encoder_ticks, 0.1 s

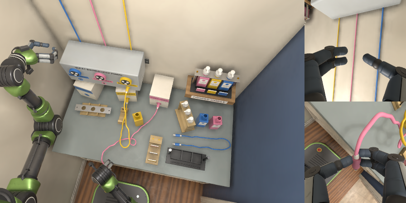R joints -53 -11 130 18 -104 87, 312 47 889, 49 1 -87, 73 -55 40, 7, tips 0 -12 126, 12 11 131, -12 14 130. L joints 12 61 112 -2 -104 -109, 706 279 1440, 77 -42 -47, 48 88 0, 29, tips 0 23 129, 12 -22 130, -12 -23 130. Torso joints 616. Base. Camera 251 -248 2173, 37 8 -93, 19 -98 -1
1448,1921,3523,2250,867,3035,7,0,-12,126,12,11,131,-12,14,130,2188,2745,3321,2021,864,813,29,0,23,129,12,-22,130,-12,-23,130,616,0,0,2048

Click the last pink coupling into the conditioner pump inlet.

1463,1966,3503,2238,819,2863,0,0,11,108,12,-9,117,-12,-7,118,2188,2745,3321,2021,864,813,29,0,24,129,12,-23,130,-12,-22,130,616,0,0,2048
